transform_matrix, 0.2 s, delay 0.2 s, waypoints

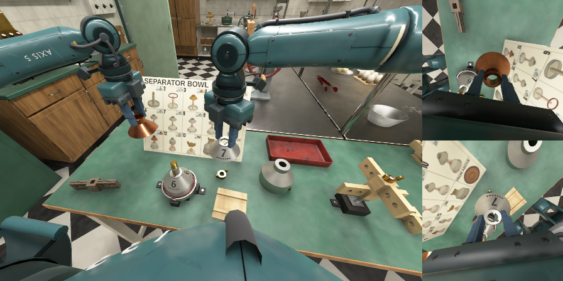R 402 19 1085, 0 -1 -100, -62 -78 1, 37. L 446 294 1095, 0 -2 -100, 100 -9 1, 36. Base. Camera 111 13 1356, 71 11 -69, 15 -99 0
right matrix: 0.783 -0.622 -0.003 0.402 -0.622 -0.783 -0.012 0.019 0.006 0.011 -1.000 1.085; gripper: 0.037
left matrix: 0.091 0.996 0.005 0.446 0.996 -0.091 -0.019 0.294 -0.018 0.007 -1.000 1.095; gripper: 0.036
base: 0.000 0.000 0.000

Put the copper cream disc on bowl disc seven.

right matrix: 0.789 -0.615 -0.003 0.361 -0.615 -0.789 -0.008 0.105 0.003 0.008 -1.000 1.083; gripper: 0.027
left matrix: -0.058 0.998 0.013 0.470 0.998 0.058 -0.013 0.338 -0.014 0.012 -1.000 1.096; gripper: 0.001
base: 0.000 0.001 0.000
